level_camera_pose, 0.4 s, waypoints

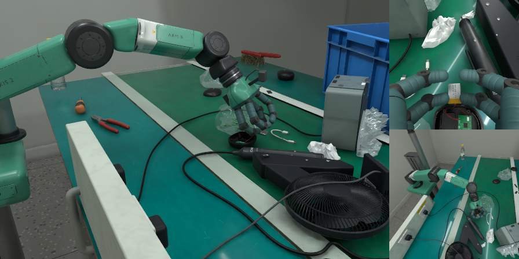R 175 366 852, 55 79 -25, -50 8 -86, 12, tips 18 -14 131, 18 14 131, -18 15 131, -18 -15 131. Camera 420, -1 39 92, 100 4 0
R544592463555579475450508414012t500500500i500500500m500500500r500500500

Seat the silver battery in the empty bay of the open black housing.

R532592465545588487446515417012m500496498r500504497
